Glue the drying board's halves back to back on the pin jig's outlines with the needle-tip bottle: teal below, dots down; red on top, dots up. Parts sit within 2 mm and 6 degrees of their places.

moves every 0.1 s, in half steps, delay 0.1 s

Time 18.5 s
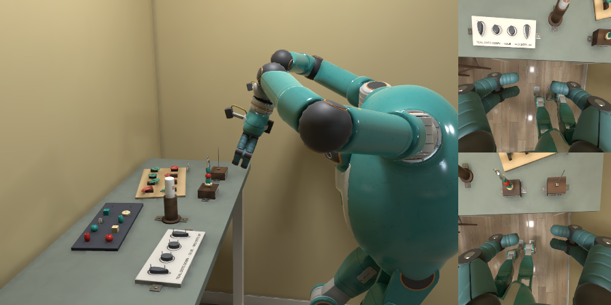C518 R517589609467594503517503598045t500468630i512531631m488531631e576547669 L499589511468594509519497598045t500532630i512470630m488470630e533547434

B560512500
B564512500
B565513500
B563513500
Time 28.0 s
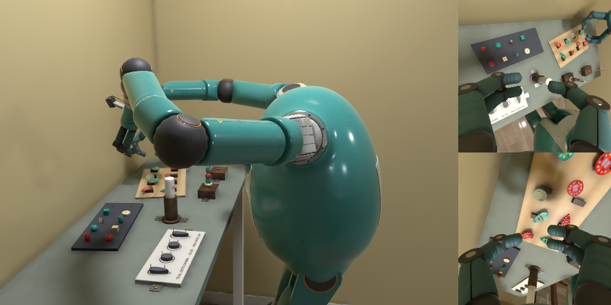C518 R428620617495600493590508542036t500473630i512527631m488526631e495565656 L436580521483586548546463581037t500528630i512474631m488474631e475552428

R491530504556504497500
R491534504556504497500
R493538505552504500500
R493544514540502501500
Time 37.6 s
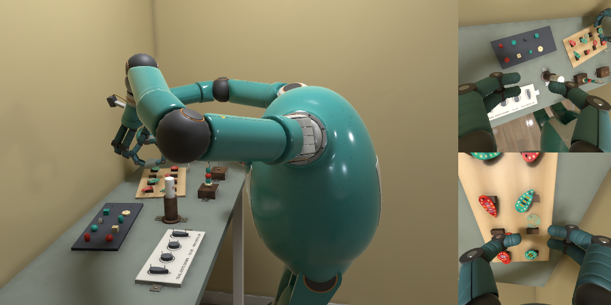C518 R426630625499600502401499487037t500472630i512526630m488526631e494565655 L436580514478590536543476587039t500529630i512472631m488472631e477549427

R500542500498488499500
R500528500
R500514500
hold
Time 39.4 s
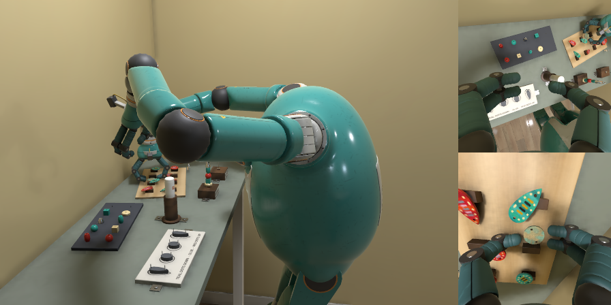C518 R426645625500600500402500478034t500474630i512525630m488525630e493572654 L436580514478590536543476587039t500529630i512472631m488472631e476549427

Ri500495500m500495500
Rt500503500i500495500m500495500
Rt500503500i500495500m500495500
Rt500504500i500495500m500495500
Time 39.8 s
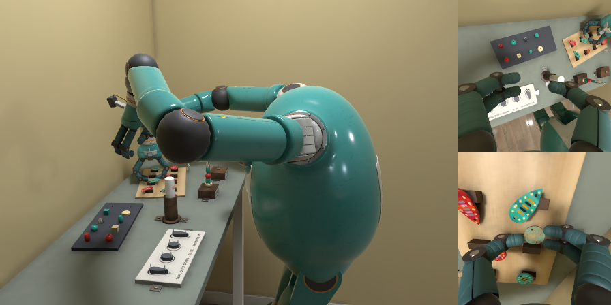C518 R426645625500600500402500478026t500476629i512519630m488519630e493573654 L436580514478590536543476587039t500529630i512472631m488472631e476549427

Rt500499500i500500501m500495500
Rt500501499i500499499m500499499
Rt500503498i500498498m500498498
Rm500499499
Rt500505499i500497499m500497499
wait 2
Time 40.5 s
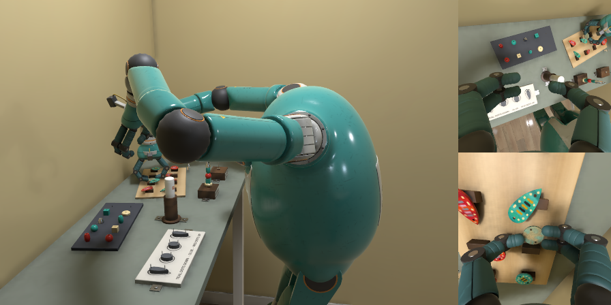C518 R426645625500600500402500478024t500477629i512518630m488517630e493573654 L436580514478590536543476587039t500529630i512472631m488472631e477549427

R500492500 L501500494497498501500
R500480500 L500500487492496503500
R499458497 L499500475487496502500
R498444495499502502500 L501504464484494505500
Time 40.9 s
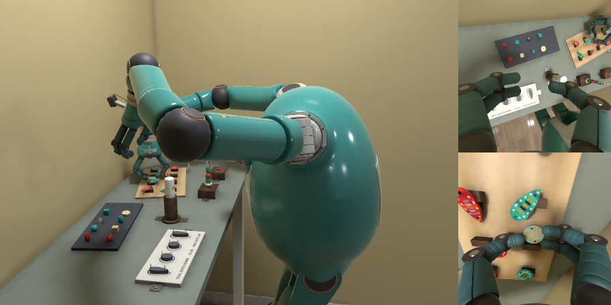C518 R426640625500600500402500478024t500477630i512518631m488517630e493570655 L436580511476592531541481589039t500529630i512472631m488472631e477548427

R498434478497510505500 L502506454479490505500
R495432457495520506500 L500508444475488505500
R489442429492532512500 L498510434475488505500
R486456405488542519500e488478485 L498512425475486505500
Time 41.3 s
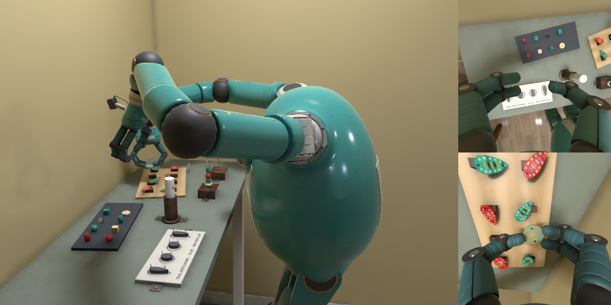C518 R424627616494600497400494493024t500477630i512518631m488517630e493564654 L436581499470594513534498594039t500529630i512472631m488472631e481546425

R486462389486548522500e483480480 L499512416480486503500
R487464387484552521500 L498512413487488502500
R490470384485554517500 L500514414490488502500
R493470384484554514500 L499510419493488501500
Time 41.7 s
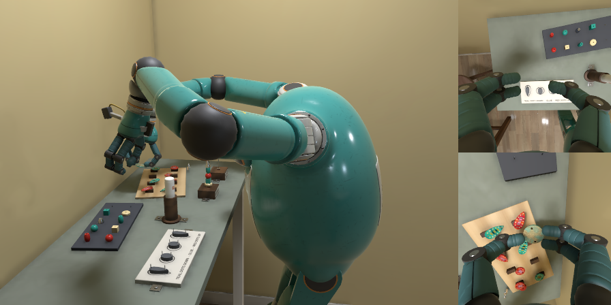C518 R421619591476597493407479531024t500477630i512518631m488517630e488561648 L435584480467594499525509596039t500529630i512472631m488472631e491545417

R502476384481554510500 L498510425494490499500
R509480383478554507500 L497508436494490499500
R515482384475556501500 L498508447496492500500
R521486387475556496500 L498506456497494501500
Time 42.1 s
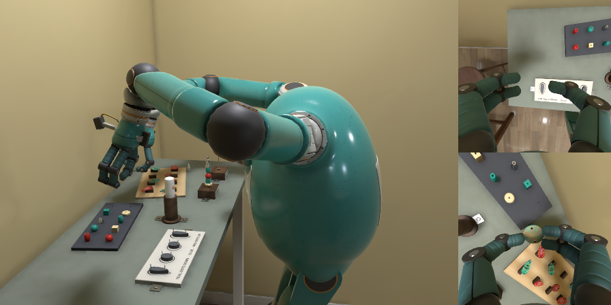C518 R422614569468594491425481564024t500477630i512518631m488517630e482560638 L435586467468594494518513597039t500529630i512472631m488472631e499544414

R528492390475554492500 L499504468497496501500
R537496391476552490500 L499502479497498501500
R545500392480554487500
R551502393484556483500
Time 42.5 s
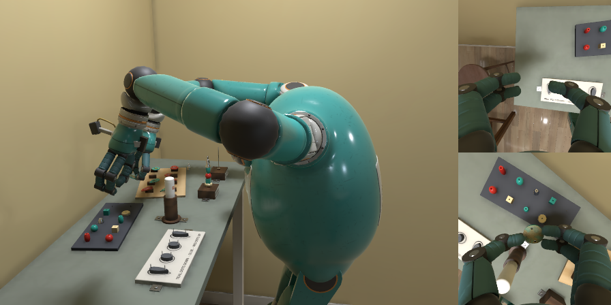C518 R428613545469594487456498590024t500477630i512518631m488517630e476561623 L435587461468594491516514598039t500529630i512472631m488472631e504543412

R556508396490556481500
R561512399495556479500
R568516404499554477500
R571518406502552474500
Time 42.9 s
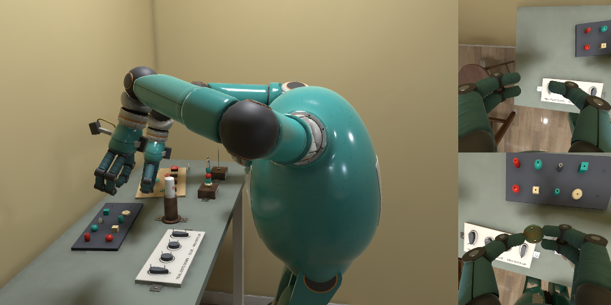C518 R443615520480598493502507600024t500477630i512518631m488517630e472561596 L435587461468594491516515598039t500529630i512472631m488472631e504543412

R572524409502552474500
R568530416502550474500
R554544436501538480500
R534556457502526488500
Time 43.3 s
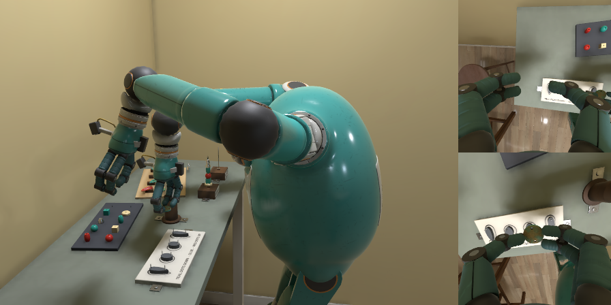C518 R458622502497600499537502593024t500477630i512518631m488517630e476565575 L435587461468594491516515598039t500529630i512472631m488472631e504543412

R516562477501514494500
R506558492 L500500500
R501544498
R500530500
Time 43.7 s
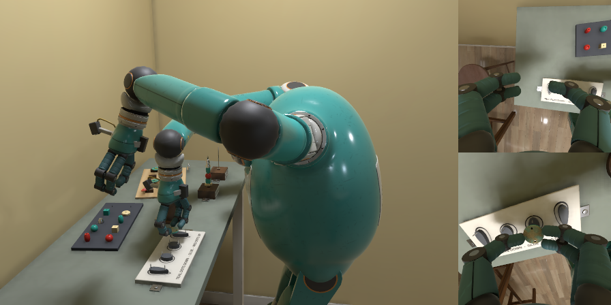C518 R460634499500600500543500590024t500477630i512518631m488517630e478572571 L435587461468594491516515598039t500529630i512472631m488472631e504543412

R500514500
R500504500
hold
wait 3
L500504500
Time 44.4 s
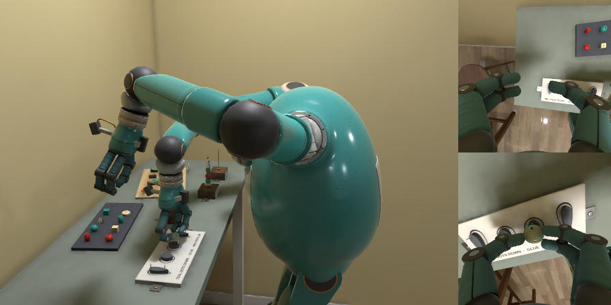C518 R460636499500600500543500590024t500477630i512518631m488517630e478573571 L435587461468594491516515598039t500529630i512472631m488472631e504543412

hold
hold
hold
R500502500498498499500
R499504502497496501500
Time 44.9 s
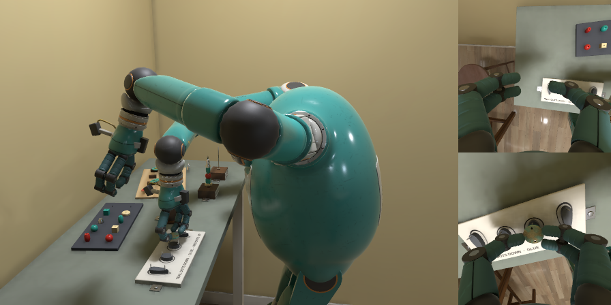C518 R460636499500600500542500591024t500477630i512518631m488517630e478573571 L435587461468594491516515598039t500529630i512472631m488472631e504543412

R501504503497492501500
R502504501497488501500
R502504501497490501500
R502504501497492501500
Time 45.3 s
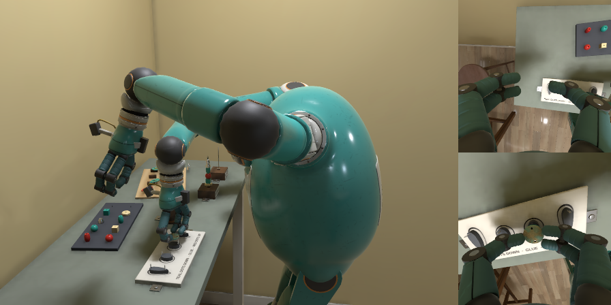C518 R460636499499600498537502593024t500477630i512518631m488517630e478573573 L435587461468594491516515598039t500529630i512472631m488472631e504543412

R500502500497496501500
hold
hold
hold
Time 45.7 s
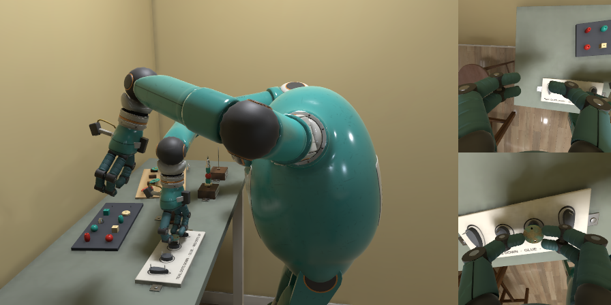C518 R460637499499600496534504594024t500477630i512518631m488517630e477574574 L435587461468594491516515598039t500529630i512472631m488472631e504543412

hold
R501502498
R501506498
R503508499
R500508500
R500510500
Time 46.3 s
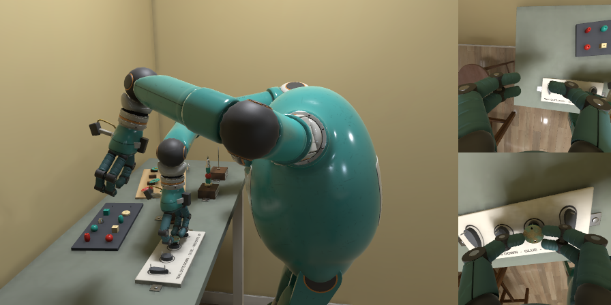C518 R460638499499600496534504594024t500477630i512518631m488517630e477575574 L435587461468594491516515598039t500529630i512472631m488472631e504543412

R500512500
R500512500
R500508500
R500504500
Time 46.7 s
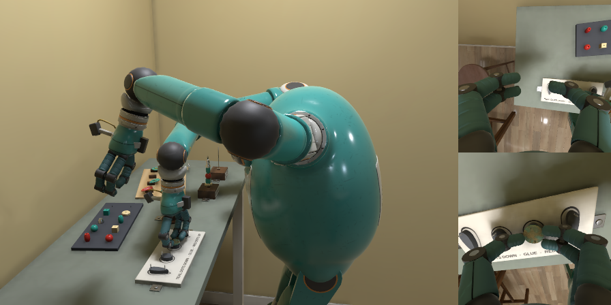C518 R460641499499600496534504594024t500477630i512518631m488517630e478576573 L435587461468594491516515598039t500529630i512472631m488472631e504543412

hold
hold
Rt500503499i500497499m500498500
Rt500501500i500499500m500499500
Rt500499500i500501500m500501500
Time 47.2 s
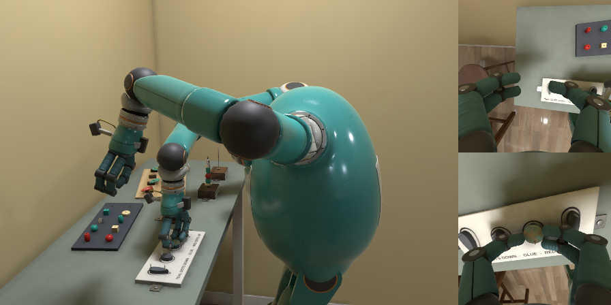C518 R460641499499600496534504594024t500477630i512518631m488517631e478576573 L435587461468594491516515598039t500529630i512472631m488472631e504543412

Rt500498500i500502500m500503500
Rt500496500i500504500m500504500
Rt500495500i500507500m500509500
Rt500497500
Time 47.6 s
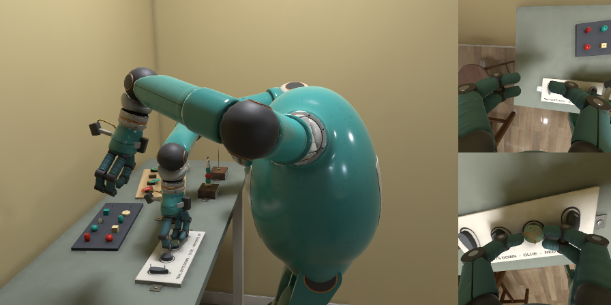C518 R460641499499600496534504594029t500474630i512521631m488520631e478576573 L435587461468594491516515598039t500529630i512472631m488472631e504543412

hold
hold
hold
R500498500
R500490500
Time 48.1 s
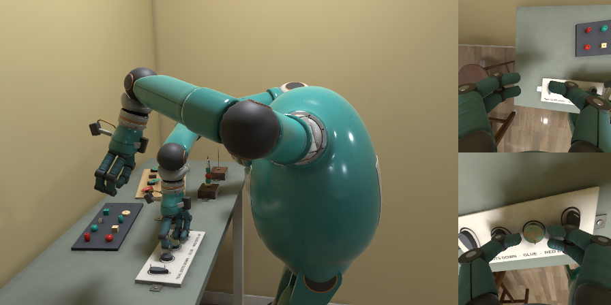C518 R460641499499600496534504594037t500472630i512526631m488527631e478576573 L435587461468594491516515598039t500529630i512472631m488472631e504543412

R500476500
R500456500
R501436503
R499422511501498503500
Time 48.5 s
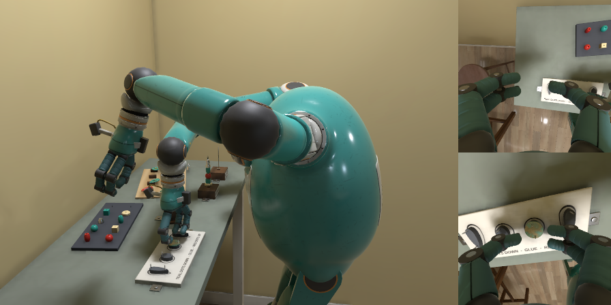C518 R460634499499600496534504594037t500472630i512526631m488527631e477571574 L435587461468594491516514598039t500529630i512472631m488472631e504543412

R495416522500498504500
R489420548498496508500
R485428573496494512500
R480438595494492515500e483476606 L499500502
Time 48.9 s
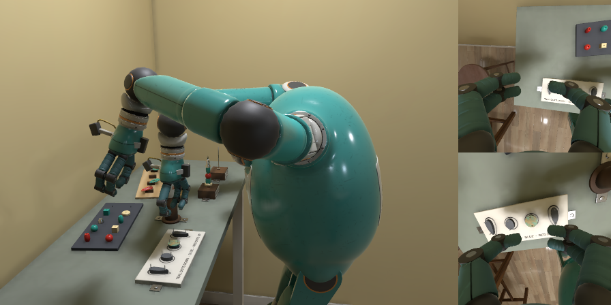C518 R459618504495600495532506594037t500472630i512526631m488527631e475563580 L435587460468594491516514598039t500529630i512472631m488472631e504543412

R478450608493490517500
R475458613495490518500
R475460613495490518500
R475464613499490515500
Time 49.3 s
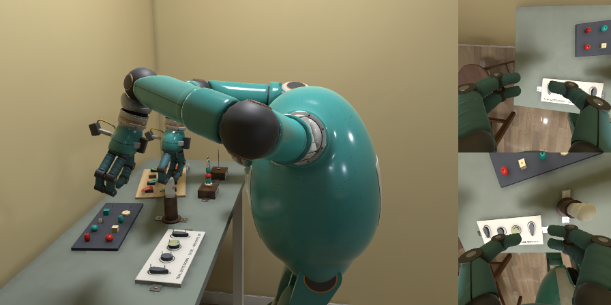C518 R453605530481598490523515596037t500472630i512526631m488527631e474557612 L435587461468594491516514598039t500529630i512472631m488472631e504543412

R476468616500490513500
R475474618503490511500
R472480619506490510500
R472486619510490507500
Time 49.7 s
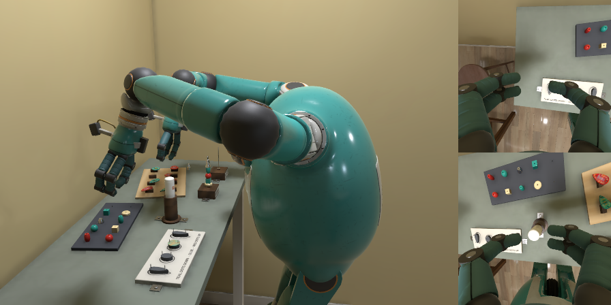C518 R448599555472595488514516598037t500472630i512526631m488527631e481556636 L435587461468594491516514598039t500529630i512472631m488472631e504543412

R472490619513492505500
R472494619514492503500
R472500619512490502500
R472506619511490497500
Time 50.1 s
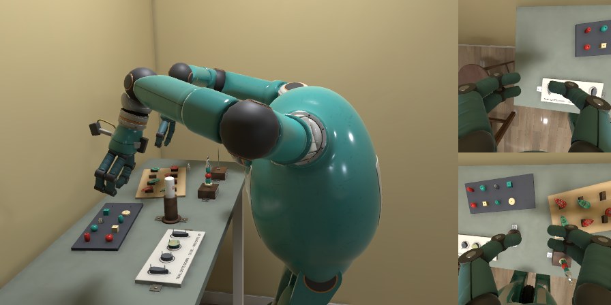C518 R442597581469595494507508599037t500472630i512526631m488527631e492556653 L435587461468594491516514598039t500529630i512472631m488472631e504543412

R470510618510492494500
R470516618509490491500
R470522618506490488500
R470528615507490483500
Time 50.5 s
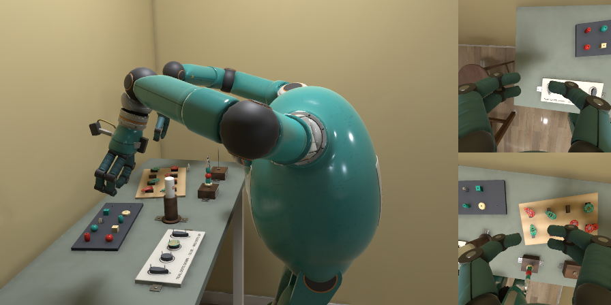C518 R436600607475597498499502600037t500472630i512526631m488527631e502557662 L435587461468594491516514598039t500529630i512472631m488472631e504543412

R470534615506490480500
R470536615504490479500
R471540611504490479500
R475552595502490483500
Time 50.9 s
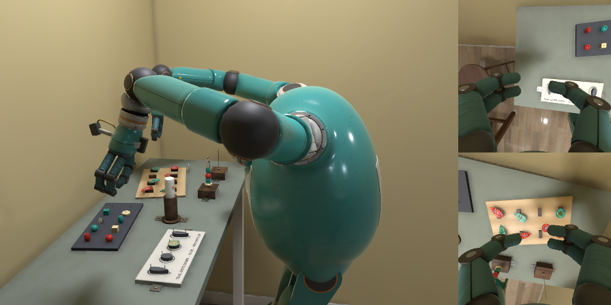C518 R430607633490599499492500600037t500472630i512526631m488527631e502560663 L435587461468594491516514598039t500529630i512472631m488472631e504543412

R481566576503492486500
R486574549503494490500
R492578528
R497574510
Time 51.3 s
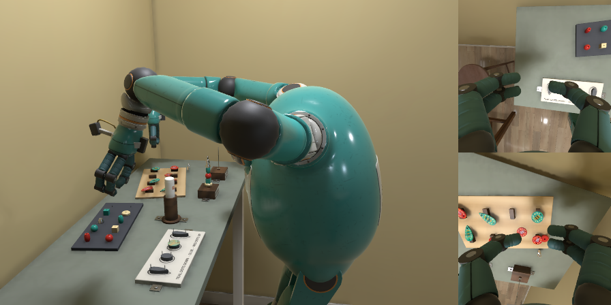C518 R427621647500600500487500599037t500472630i512526631m488527631e500567661 L435587461468594491516515598039t500529630i512472631m488472631e504543412

R498566504
R500550500
R501532498
R500514500
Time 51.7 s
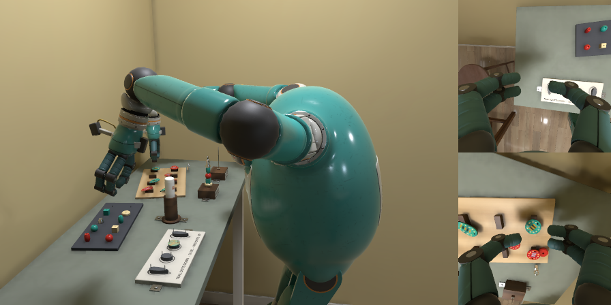C518 R427634648500600500487500599037t500472630i512526631m488527631e500572661 L435587461468594491516515598039t500529630i512472631m488472631e504543412

R500504500
hold
R500500500
R500502500
R500506500
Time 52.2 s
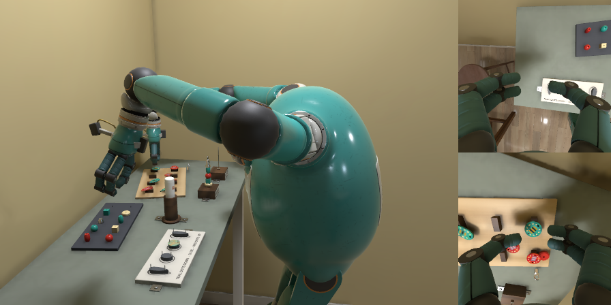C518 R427636648500600500487500599037t500472630i512526631m488527631e500573661 L435587461468594491516515598039t500529630i512472631m488472631e504543412

R501512498
R503522499
R504526497
R501524498
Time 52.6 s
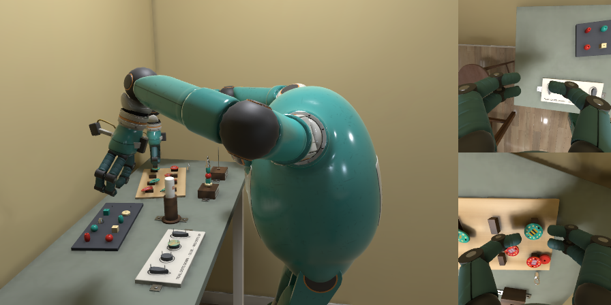C518 R427640648500600500487500599037t500472630i512526631m488527631e500575661 L435587461468594491516515598039t500529630i512472631m488472631e504543412

R500514500
R500508500
hold
hold
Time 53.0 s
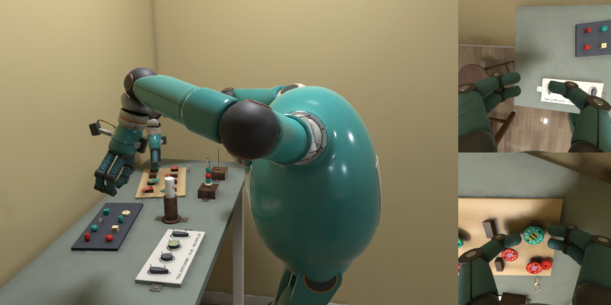C518 R427642648500600500487500599037t500472630i512526631m488527631e500576661 L435587461468594491516515598039t500529630i512472631m488472631e504543412

hold
Rt500508500i500495500m500495500
hold
Ri500495500m500495500
Ri500495500m500495500
Ri500495500m500495500
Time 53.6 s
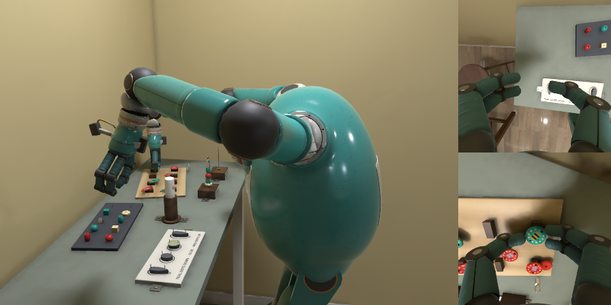C518 R427642648500600500487500599025t500479630i512521631m488522631e500576661 L435587461468594491516515598039t500529630i512472631m488472631e504543412

Rt500496500i500500499m500495500
Rt500499499i500499499m500499499
Rt500502498i500498499m500499499
Rm500501499
